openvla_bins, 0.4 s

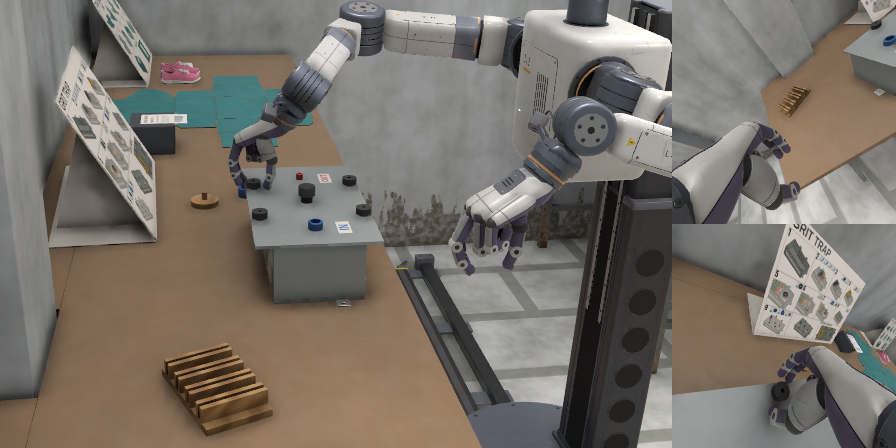R -158 -84 1723, -3 92 40, -89 -20 41, 43, tips 15 18 124, 24 76 125, 6 76 126, -10 40 66, -21 39 60. L 208 51 1224, -3 92 40, 98 -4 17, 42, tips 15 -18 124, 24 -76 126, 7 -75 126, -10 -40 66, -22 -40 59. Base. Camera 752, 3 -92 -40

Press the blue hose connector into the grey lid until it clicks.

121 87 162 130 77 106 149 128 125 128 128 131 128 128 131 128 128 128 128 128 128 128 128 128 128 128 128 128 112 128 128 128 128 128 128 128 128 128 128 128 128 128 128 128 128 128 128
